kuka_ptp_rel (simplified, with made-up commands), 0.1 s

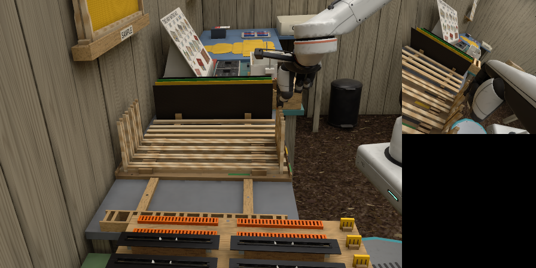R joints -12 -9 129 -79 100 101, 416 -119 165, 7 -24 -97, -21 -95 23, 0, tips 30 62 114, 25 66 176, 8 62 105, -14 57 94, -31 55 84. Torso joints 403. Base. Camera 703 847 537, -5 -91 -42, -100 8 -5

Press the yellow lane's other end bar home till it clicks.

PTP_REL {A1 0.02, A2 -0.50, A3 -0.46, A4 -0.31, A5 0.85, A6 -1.09}
